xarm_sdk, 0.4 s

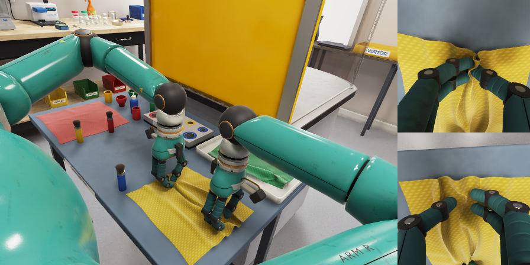R 427 -94 24, -2 -1 -100, -100 2 2, 18, tips 0 -18 145, 12 17 146, -12 17 147. L 418 84 16, -3 -1 -100, 100 -1 -3, 0, tips 0 18 144, 12 4 145, -12 1 144. Base. Camera 84 -307 470, 65 57 -50, 69 -72 7
right.set_servo_cartesian([427.4, -94.5, 24.0, 178.9, -0.4, -90.9])
right.set_gripper_position(122)
right.move_thumb(0.0, -18.2, 145.3)
right.move_index(11.5, 16.8, 146.4)
right.move_middle(-11.5, 17.1, 146.8)
left.set_servo_cartesian([418.2, 84.3, 16.0, -178.2, 0.5, 89.4])
left.set_gripper_position(0)
left.move_thumb(0.0, 18.3, 143.6)
left.move_index(11.5, 3.9, 144.7)
left.move_middle(-11.5, 1.3, 144.0)
base.move(0.0, 0.0, 0.0)

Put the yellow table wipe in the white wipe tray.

right.set_servo_cartesian([428.5, -94.4, 24.0, 179.4, -0.4, -90.9])
right.set_gripper_position(193)
right.move_thumb(0.0, -22.3, 145.3)
right.move_index(11.5, 22.0, 146.4)
right.move_middle(-11.5, 22.3, 146.7)
left.set_servo_cartesian([417.0, 84.4, 14.1, -177.8, 0.5, 89.4])
left.move_thumb(0.0, 14.8, 142.7)
left.move_index(11.5, 5.6, 143.9)
left.move_middle(-11.5, 1.0, 143.8)
base.move(-0.1, 0.1, 0.0)
